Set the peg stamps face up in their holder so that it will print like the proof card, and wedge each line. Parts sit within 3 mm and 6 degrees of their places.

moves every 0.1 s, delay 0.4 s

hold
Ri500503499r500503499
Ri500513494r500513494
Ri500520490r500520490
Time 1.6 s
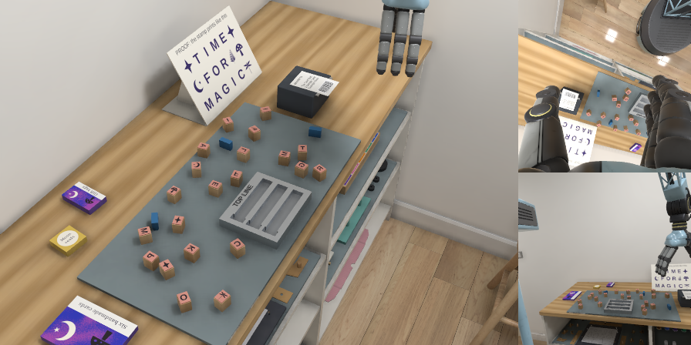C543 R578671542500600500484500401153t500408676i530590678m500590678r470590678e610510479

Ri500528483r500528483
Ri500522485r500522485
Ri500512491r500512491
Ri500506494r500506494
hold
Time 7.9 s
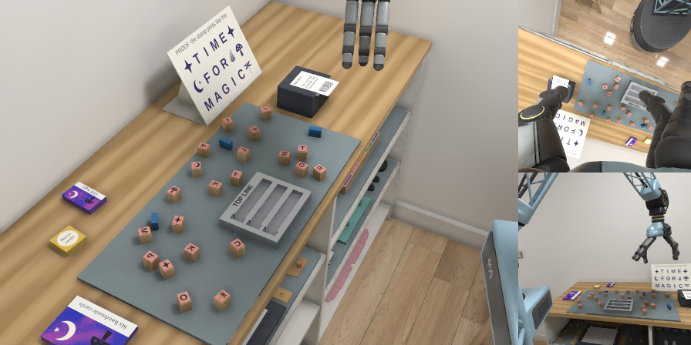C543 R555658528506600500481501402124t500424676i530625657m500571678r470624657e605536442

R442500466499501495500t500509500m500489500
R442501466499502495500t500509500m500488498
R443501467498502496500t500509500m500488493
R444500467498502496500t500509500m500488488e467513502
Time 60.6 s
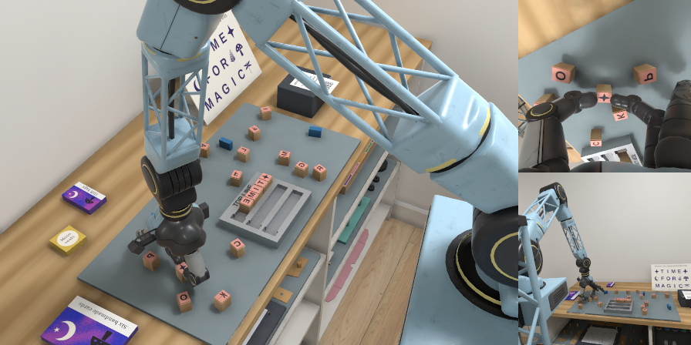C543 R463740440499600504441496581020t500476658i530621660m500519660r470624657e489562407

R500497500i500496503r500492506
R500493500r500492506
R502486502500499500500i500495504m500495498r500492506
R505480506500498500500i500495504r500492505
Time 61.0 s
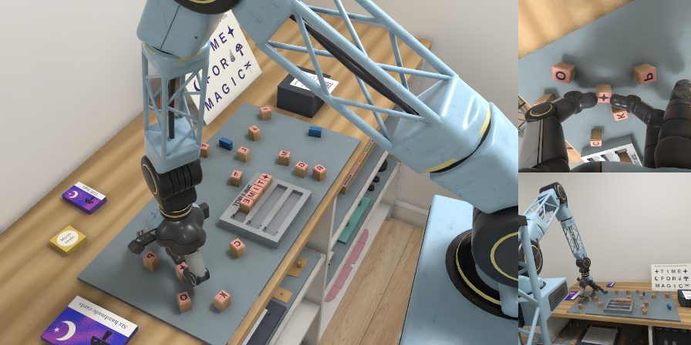C543 R463740440499600504441496581019t500477658i530619662m500518660r470620660e489562407

R512476516501495501500
R520476526503491501500i500501499r500496502
R527482535504488502500
R529488539504487502500i500502498r500498501
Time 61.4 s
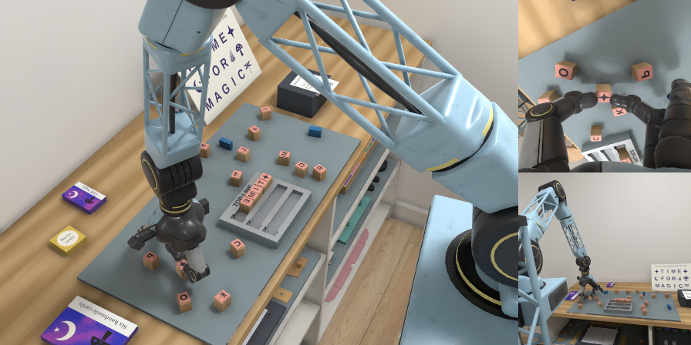C543 R464736441498600504441496580019t500477658i530614666m500518660r470612667e491560406

R530495539504488502500
R528499537503488502500
R526503533503489503500
R524505533503489503500
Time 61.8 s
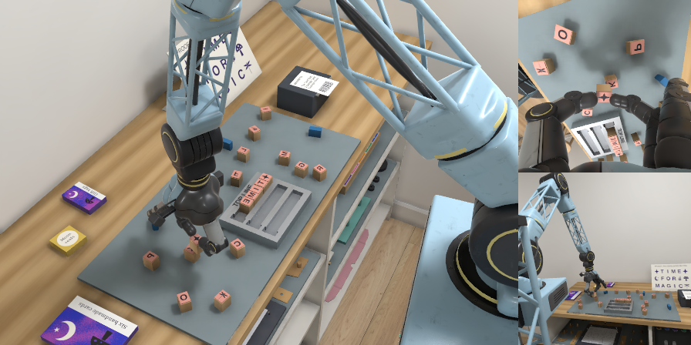C543 R472728451495600508431491572019t500477658i530611668m500518660r470606670e500552411

R524509531503490503500
R522510528502491502500
R517510522502493502500
R511507515501495502500
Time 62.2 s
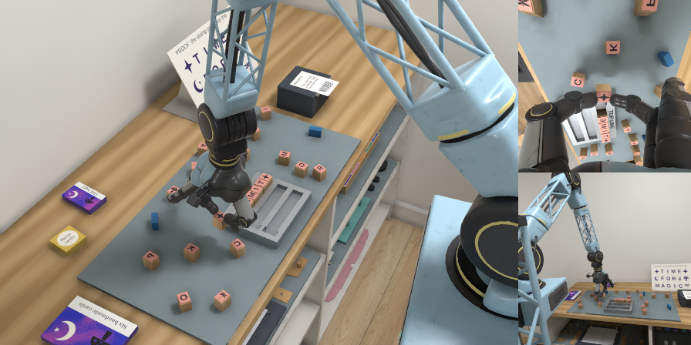C543 R483728466490599511420486559019t500477658i530608670m500518660r470605671e511549428

R505503507
R502500502
hold
R500500499
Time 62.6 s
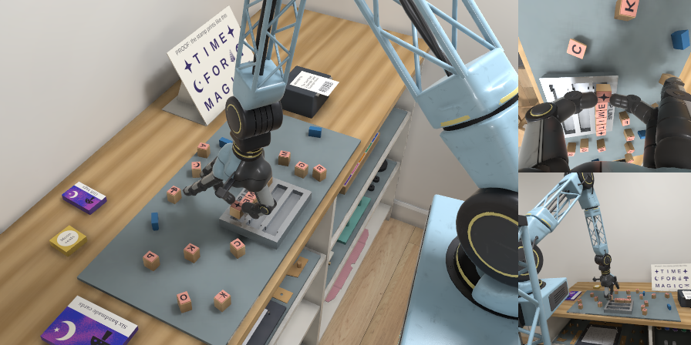C543 R490732477486598513414482548019t500477658i530608670m500518660r470605671e522552444

hold
R502502501500499502500
R502505502501499504500
R503505503501500504500
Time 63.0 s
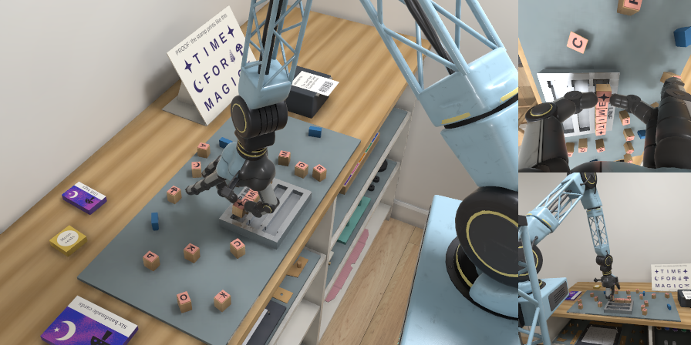C543 R491732478486598513414481547019t500477658i530608670m500518660r470605671e525553448

R502503501500500503500
R501501499
R503500499499500500500
R502501500498500497500
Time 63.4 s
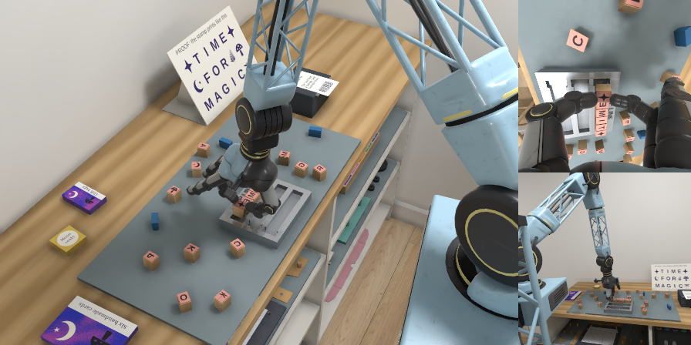C543 R492733478482598513414478546019t500477658i530608670m500518660r470605671e527553451

R500502501497500495500
R497503502496500492500
R496503503495500489500e462506474
R496503503495500491500e466507477
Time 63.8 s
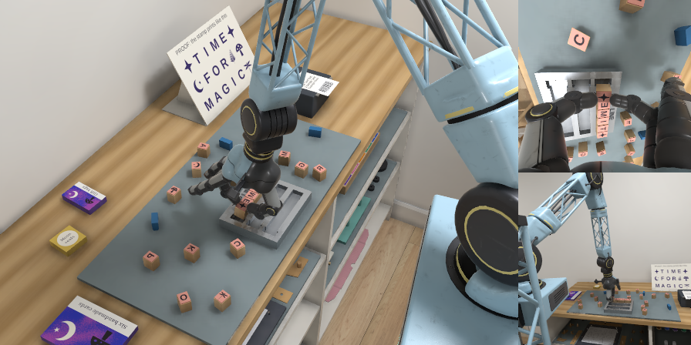C543 R493734478481597513414478546019t500477658i530608670m500518660r470605671e530554454

R497503503e480506488
R501503503e494504499
R502503503499500500500e503503506
Re505502507
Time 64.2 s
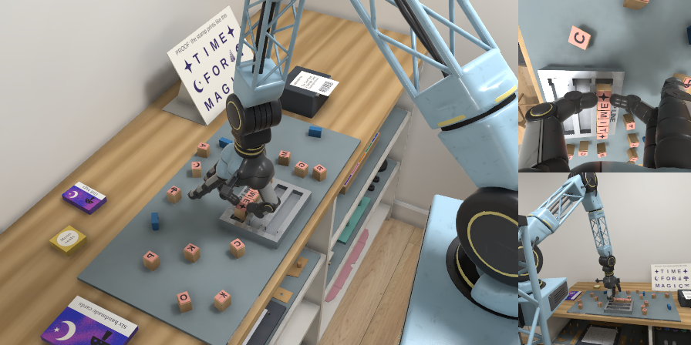C543 R492735479493600506412490547018t500477658i530608670m500518660r470605671e521555448

hold
hold
hold
Rt500501500i500504497m500496498
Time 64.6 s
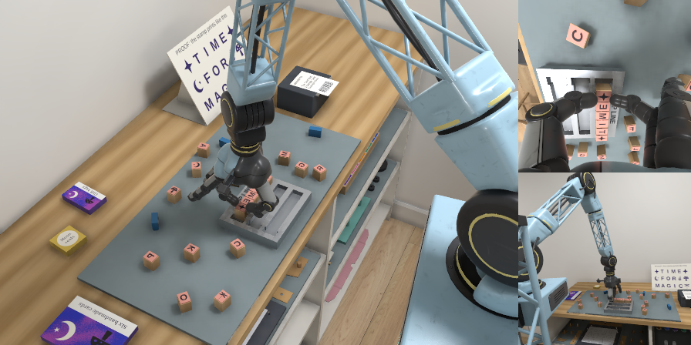C543 R492736480495600504412493548019t500477658i530608670m500518660r470605671e517557446

R500499500i500501499m500499500
R500498500t500499500i500501500m500501500
R499496500
R498493502500502500500t500498500m500502500
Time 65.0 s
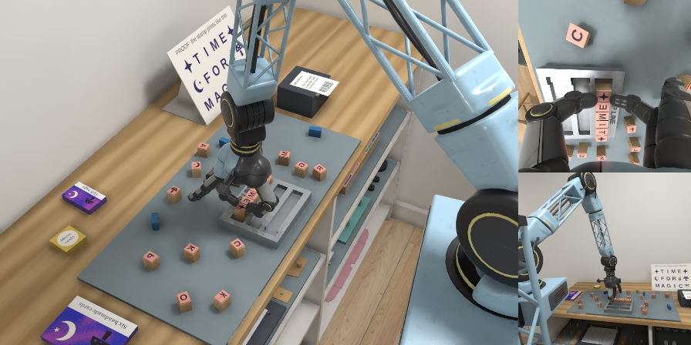C543 R492736480495600504412493548019t500477658i530608670m500518660r470605671e518558447

R495491506500505500500t500496500i500509494m500505500r500509495
R488492517499512500500t500493500i500512491m500508500r500512492
R480494528499520499500i500512491m500508500r500514491
R472497539499528499500t500497500i500510492r500511491
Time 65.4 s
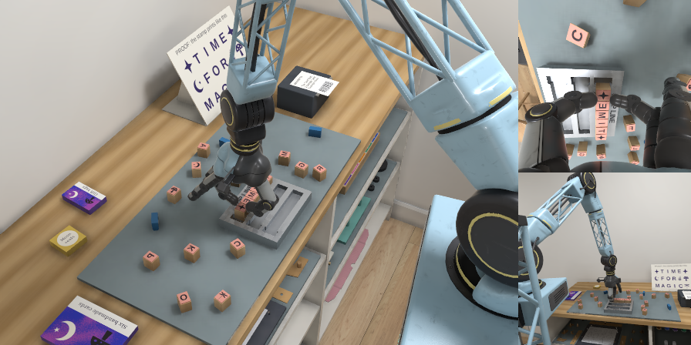C543 R492735480494600504412493548020t500476658i530607671m500519660r470605671e518557447

R466500545500533499500r500508494
R463501550500536499500i500504496r500505496
R463503551500537499500
R466505547500534500500i500502498
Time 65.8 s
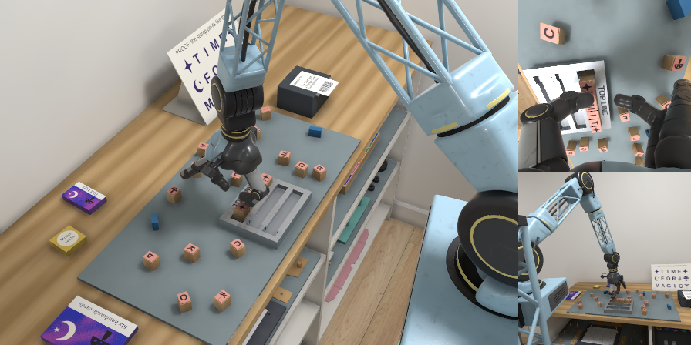C543 R486732488496600504424494565033t500470658i530619662m500526660r470618662e515557444

R471507540500529500500i500504496
R480506529500520500500i500503497
R487505518501512500500i500504496
R494502508501506501500i500505496
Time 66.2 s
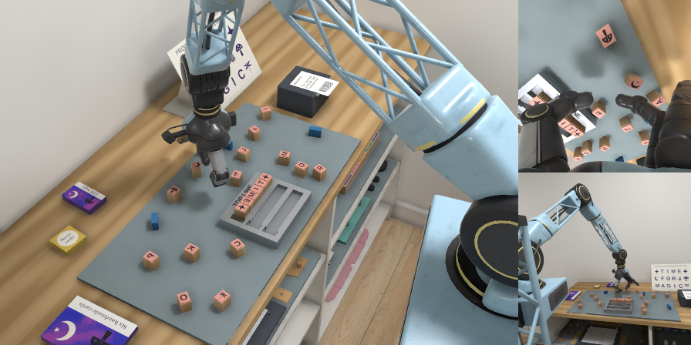C543 R471733508500600504465496594035t500470658i530621660m500528660r470625657e501569440

hold
Ri500503497
hold
hold
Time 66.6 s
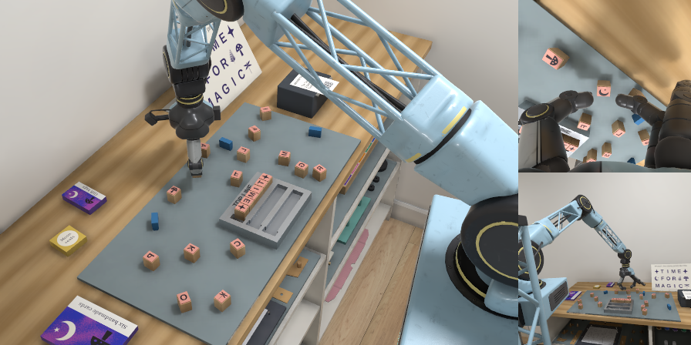C543 R464735518501600504491497599035t500470658i530621660m500528661r470625657e493582441

R501506499501499500500t500504500m500496500
R502512498501498499500t500505500m500494500
R502514498
R500510499t500504500m500494500e496508501
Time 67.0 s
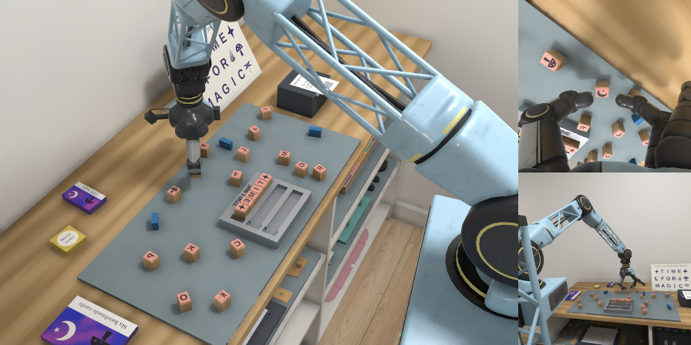C543 R463735519500600504491496600035t500470658i530625657m500528661r470625657e493582441

R500505500m500494500e497504499
Rt500503500m500494500e498502499
Rt500499499m500494499
Rt500500498i500499501m500497498r500499501
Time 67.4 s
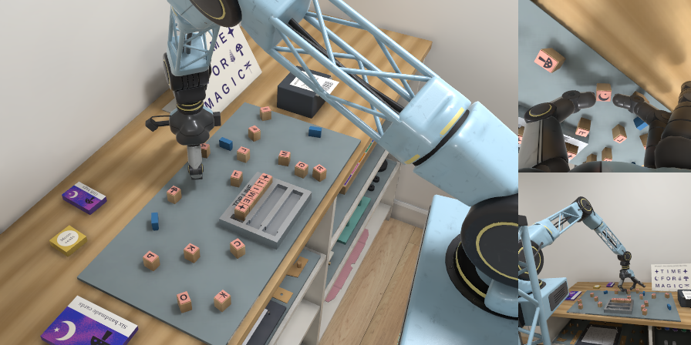C543 R464739518501600505489496599026t500474658i530625657m500523660r470625657e492584442

Rt500501498i500493506m500497497r500496504
Rm500498498r500493506
Rt500504499i500492506m500497499r500493506
R500499500i500492506r500494505
R501497500i500492506r500495504
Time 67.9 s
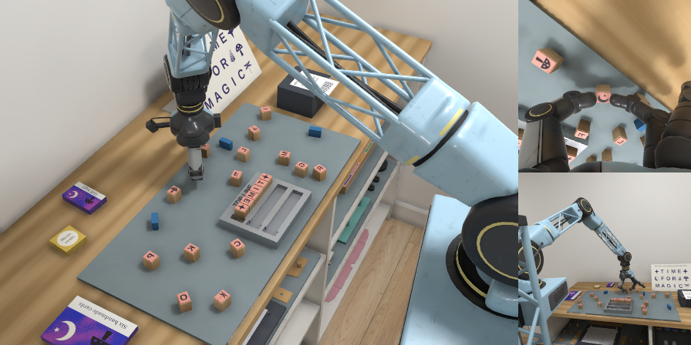C543 R464740518501600505490495599020t500475658i530625657m500518661r470624657e491586442

R502493499500499500500i500492505m500496499
R510486496501494500500i500493504
R521479491502488500500i500495503
R537475484503480500500
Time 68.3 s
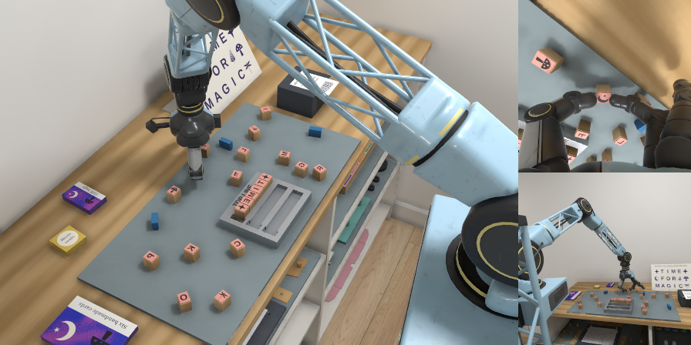C543 R464740518501600505490496599019t500476657i530616664m500518660r470617663e491586442

R549475479504473500500
R553481477504471501500
R553487478504471501500
R548493480503474501500
